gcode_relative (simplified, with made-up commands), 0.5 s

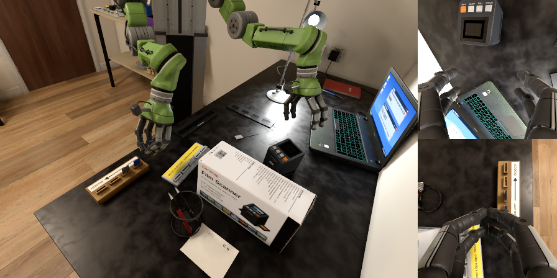R 592 -121 854, 34 -26 -90, -69 -72 -6, 0, tips 18 -6 146, 18 7 146, -18 8 146, -18 -7 147. L 523 400 894, 31 14 -94, -90 -29 -34, 100, tips 18 58 146, 18 -58 147, -18 -58 147, -18 58 147. Base. Camera 1058 -51 1303, -73 17 -66, 15 99 8

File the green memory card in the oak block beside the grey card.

T1 G91 G1 X44.1 Y-99.8 Z-5.0 A-2.0 B1.4 C-2.3 S0.0
T2 G91 G1 X0.2 Y-0.4 Z0.1 A0.0 B0.0 C0.0 S100.0
